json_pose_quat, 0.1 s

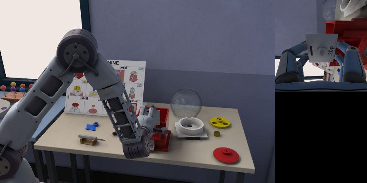R 697 -414 165, 100 -2 -5, -5 -3 -100, 45, tips 18 -31 145, 18 30 145, -18 29 145, -18 -26 145. Base. Camera -303 -575 728, 89 19 -41, 20 -98 -1
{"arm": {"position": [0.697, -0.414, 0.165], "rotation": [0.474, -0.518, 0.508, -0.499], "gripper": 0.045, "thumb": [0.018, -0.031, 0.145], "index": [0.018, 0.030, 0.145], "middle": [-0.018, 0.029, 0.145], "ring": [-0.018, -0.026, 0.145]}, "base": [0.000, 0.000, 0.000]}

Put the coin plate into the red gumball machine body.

{"arm": {"position": [0.701, -0.413, 0.156], "rotation": [0.481, -0.518, 0.505, -0.495], "gripper": 0.030, "thumb": [0.018, -0.014, 0.141], "index": [0.018, 0.007, 0.139], "middle": [-0.018, 0.008, 0.139], "ring": [-0.018, -0.010, 0.141]}}
